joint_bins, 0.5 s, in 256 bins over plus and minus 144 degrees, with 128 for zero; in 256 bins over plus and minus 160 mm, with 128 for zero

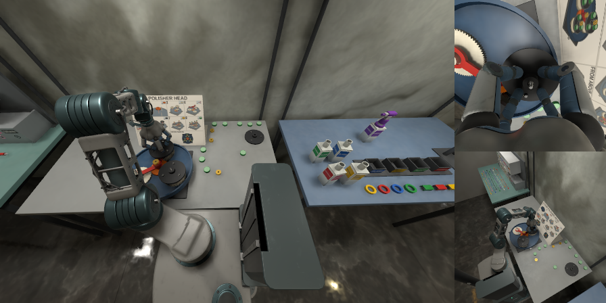R joints 23 54 22 104 0 55 72, 301 -439 122, 0 0 -100, -86 -52 0, 46, tips 0 -32 157, 33 0 157, 0 33 157, -34 0 157. Torso joints 578. Base. Head -90 52. Camera -60 87 744, 0 -62 -79, -100 0 0

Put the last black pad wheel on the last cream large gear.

132 129 125 126 128 133 121 73 128 128 129 128 128 128 128 128 129 130 128 128 128 128 128 128 128 128
